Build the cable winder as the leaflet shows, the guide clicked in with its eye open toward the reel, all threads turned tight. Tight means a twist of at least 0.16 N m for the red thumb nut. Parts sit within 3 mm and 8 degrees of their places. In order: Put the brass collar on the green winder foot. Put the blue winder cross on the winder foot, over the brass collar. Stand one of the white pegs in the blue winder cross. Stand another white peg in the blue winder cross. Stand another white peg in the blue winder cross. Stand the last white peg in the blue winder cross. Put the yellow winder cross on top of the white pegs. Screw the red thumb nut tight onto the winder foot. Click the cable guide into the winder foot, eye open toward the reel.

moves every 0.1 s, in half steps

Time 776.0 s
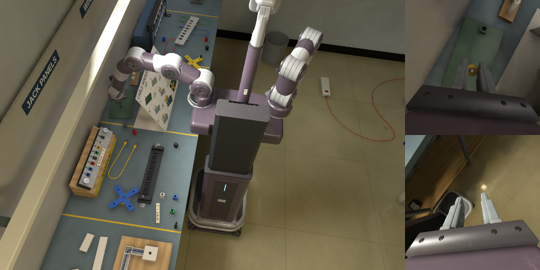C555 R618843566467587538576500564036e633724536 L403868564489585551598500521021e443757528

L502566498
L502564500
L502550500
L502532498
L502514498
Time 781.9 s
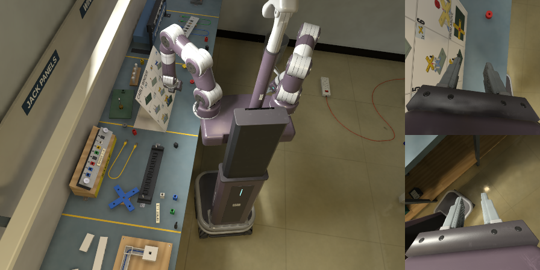C555 R610843571459586529559501581036e631724545 L484848569511585551598500480049e483730536

B496493524
B498497513
B496497520
B492494537
B489491554
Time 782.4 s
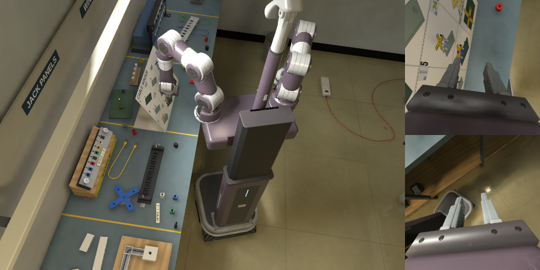C555 R604844572457587525551501586036e629724548 L479849558506586551599500490049e483730525

B487490562
B487490561
B489491553
B492494539
B496497521
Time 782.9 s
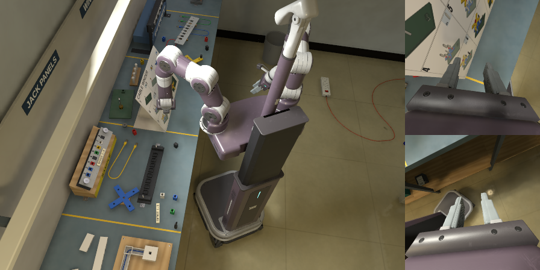C555 R594843571453586517534500594036e622724552 L474848534496585552600500508049e483730502

B498499513
B496500523
B493501541
B490501556
B489500561
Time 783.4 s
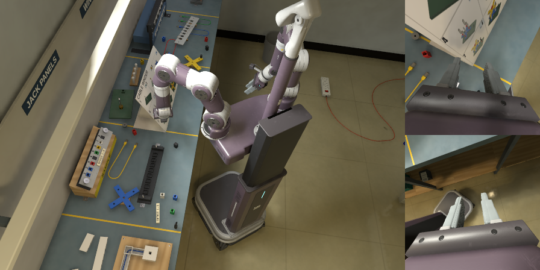C555 R584844569451587510522501598036e615724554 L469849517489586551598500521049e482730487

B490500560
B492500550
B494500534
B497500517
B499501514
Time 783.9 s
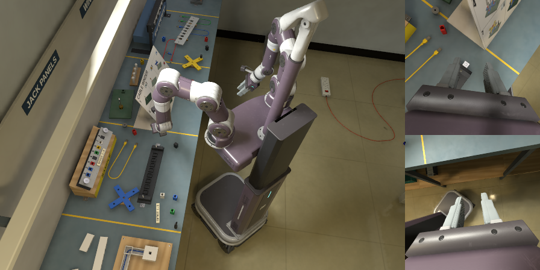C555 R573843565450587504509500600036e605724554 L467848499483585549594500534049e484730469

B499504527
B498506546
B497508559
B496508563
B496508559
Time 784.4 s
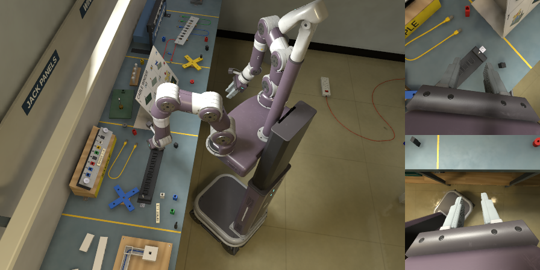C555 R555843558450587495490500600036e591724554 L462849474474585545587500550049e485730450

B497506548
B499504531
B500502515
B501503515
B503506529
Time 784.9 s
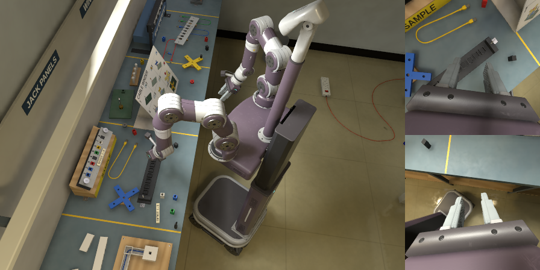C555 R546844554451586490481501598036e581724552 L462848460470586542581500558049e487730437

B505510547
B506512559
B506513563
B506512558
B505510546
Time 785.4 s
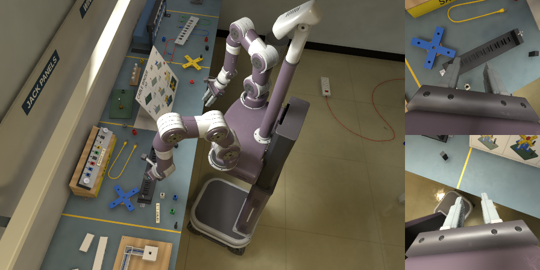C555 R524844541454587480461500592036e559724547 L460849432462585535568500574049e490730415

B503506529
B502502515
B504502516
L503498503 B508505531
B513509549
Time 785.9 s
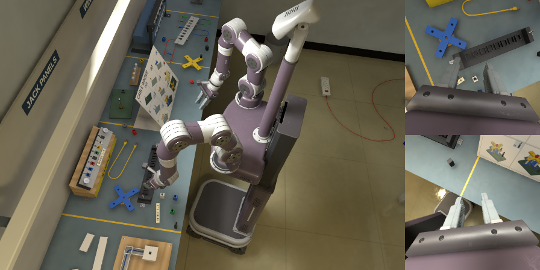C555 R515843535456586476453501588036e549724543 L462848421458585531560500580049e492730406

B516512560
B516512563
B514511557
B511508544
B507505525
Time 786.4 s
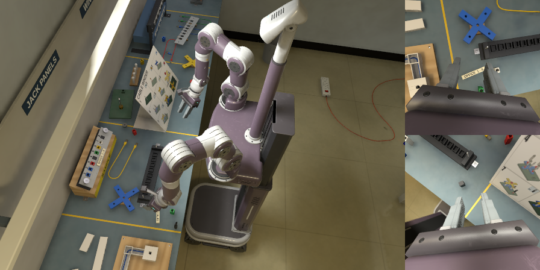C555 R494844519462587468437500577036e525724534 L463849396454585523544500590049e497730388

hold
hold
hold
hold
hold
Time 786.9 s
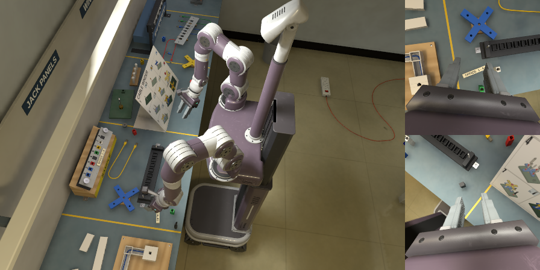C555 R493844519462587468436501577036e524724533 L464849396453585523544500590049e498730387

hold
hold
hold
L487512506500508500500
L467530511500516500500
L450546516498524498500
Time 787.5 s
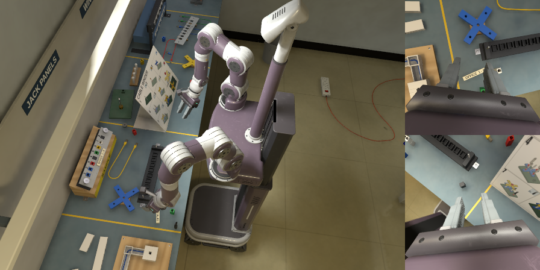C555 R494843519462586468436500577036e524724533 L461852397455586525549500587049e494733387

L440554518498530498500
L434560520500532500500
L434560520500532500500
L438558520498532500500
L444552519498528500500
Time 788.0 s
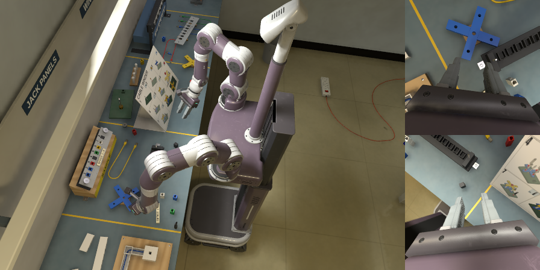C555 R493844519462587468436500577036e524724533 L444867402465586536571499571049e480750388

L458538515498522500500
L471524509498514500500
L485510504500508502500
L496502501500502502500
L502498500
